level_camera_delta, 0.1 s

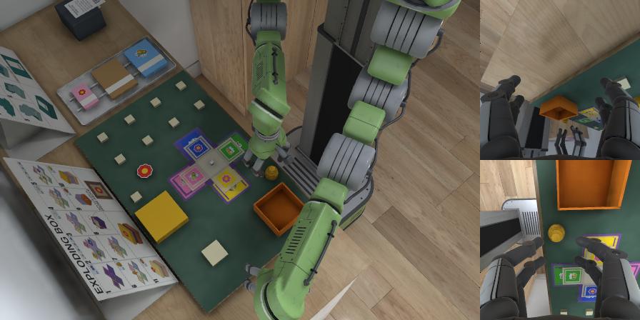R 38 1138 585, 0 100 -1, -77 -1 -64, 50, tips 18 -33 146, 18 33 146, -18 32 146, -18 -33 146. L 55 1132 275, 4 91 41, -100 0 9, 124, tips 18 70 147, 18 -70 147, -18 -70 147, -18 70 147. Base. Camera 2085, -3 89 46, 100 3 0

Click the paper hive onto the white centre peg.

R505501505501500500501t500501500i500500500m500500500r500501500 L500500500500500500499t500499500i500500500m500500500r500500500 B500500500
